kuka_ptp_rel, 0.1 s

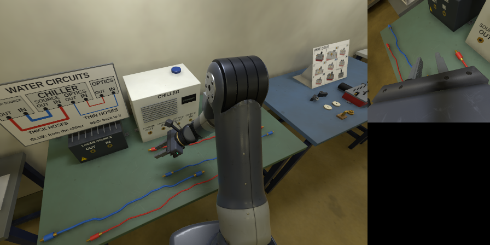R joints -5 43 104 -108 -54 -137, 456 208 153, 5 78 -62, 100 -7 -1, 35. Torso joints 595. Base. Camera 21 145 772, 69 -8 -72, -11 -99 0

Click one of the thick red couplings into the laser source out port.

PTP_REL {A1 0.55, A2 3.94, A3 -4.55, A4 -2.49, A5 -1.18, A6 0.21}
